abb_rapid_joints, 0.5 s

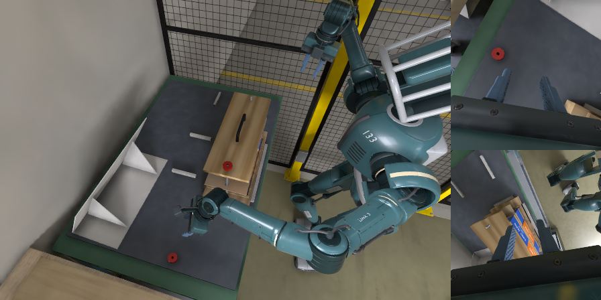R joints 144 48 -92 113 -47 109 1, 299 -194 429, 12 -4 -99, -92 36 -12, 36. L joints 102 42 -115 72 -95 54 41, 660 323 141, 48 6 -88, 12 -99 0, 50. Torso joints 368. Base. Camera 500 631 985, 7 -60 -79, -99 -13 1
T_ROB_R: MoveAbsJ [144.4,48.5,-92.4,112.7,-47.4,109.2,1.4], vmax, fine, tool0;
T_ROB_R: g_MoveTo 36.4;
T_ROB_L: MoveAbsJ [102.3,41.8,-115.4,71.7,-94.8,53.8,41.3], vmax, fine, tool0;
T_ROB_L: g_MoveTo 49.6;
Set_torso [367.9];
Set_base [0.0,0.0,0.0];

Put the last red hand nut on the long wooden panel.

T_ROB_L: MoveAbsJ [93.4,34.4,-114.2,47.4,-91.9,53.1,42.5], vmax, fine, tool0;
Set_base [0.1,0.1,0.0];
